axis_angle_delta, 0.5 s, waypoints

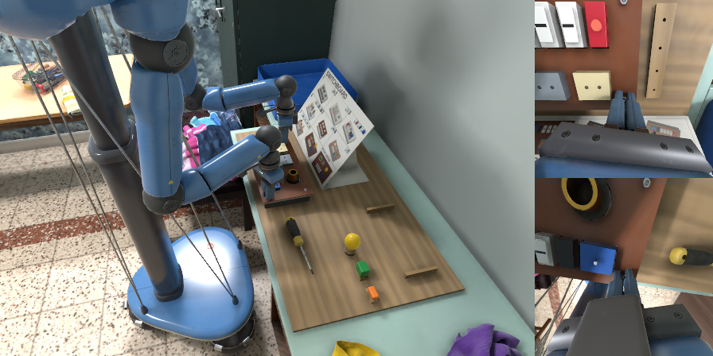R 303 -125 865, 0 0 -100, 36 -93 0, 7. L 431 139 864, 0 0 -100, 20 98 0, 7. Base. Camera 111 -872 1681, 18 70 -69, 97 -24 0

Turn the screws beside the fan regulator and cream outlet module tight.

right position: 0.0 0.0 0.0; rotation: 0.01 -0.01 -1.00 63.3; gripper: 0.0
left position: 0.0 0.0 0.1; rotation: 0.00 0.00 -1.00 63.2; gripper: 0.0
base: 0.0 0.0 0.0
